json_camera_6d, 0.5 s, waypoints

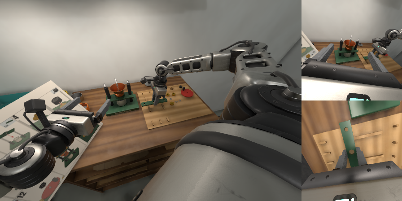R 24 5 617, -17 74 65, -28 -67 69, 28. L -208 6 367, 10 -56 82, 99 7 -8, 106. Base. Head -44 44. Camera 500, 0 -72 -69
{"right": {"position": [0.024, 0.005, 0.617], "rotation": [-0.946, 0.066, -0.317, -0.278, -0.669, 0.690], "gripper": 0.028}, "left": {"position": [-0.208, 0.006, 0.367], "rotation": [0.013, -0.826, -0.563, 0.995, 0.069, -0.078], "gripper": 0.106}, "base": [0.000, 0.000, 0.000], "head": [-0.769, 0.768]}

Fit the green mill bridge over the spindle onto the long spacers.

{"right": {"position": [-0.110, -0.119, 0.524], "rotation": [-0.946, 0.068, -0.318, -0.280, -0.667, 0.690], "gripper": 0.017}, "left": {"position": [-0.209, 0.006, 0.367], "rotation": [0.013, -0.826, -0.563, 0.995, 0.069, -0.079], "gripper": 0.106}, "base": [0.000, 0.000, 0.000], "head": [-0.768, 0.767]}
